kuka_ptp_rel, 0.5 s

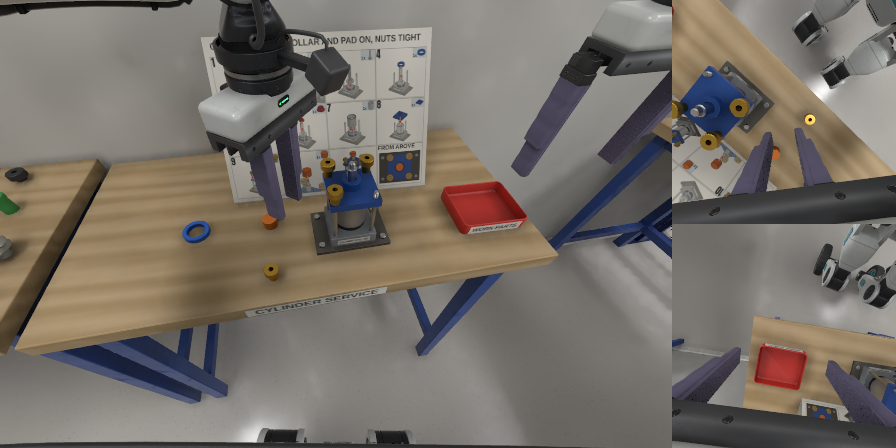R joints 123 54 -104 94 -70 102 -153, 455 -313 197, 0 0 -100, -21 98 0, 128. L joints 116 25 -100 99 -67 88 -46, 425 77 142, 0 0 -100, -89 46 0, 33. Torso joints 281. Base. Head 0 50. Camera 147 1 425, 64 1 -77, 1 -100 0

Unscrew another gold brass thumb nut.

R: PTP_REL {A1 0.10, A2 -0.07, A3 0.04, A4 -0.10, A5 0.07, A6 0.13, A7 -0.01}
L: PTP_REL {A1 -4.66, A2 -14.56, A3 5.49, A4 -27.35, A5 -3.48, A6 8.01, A7 -65.41}
SET_torso({t1 -1.1})
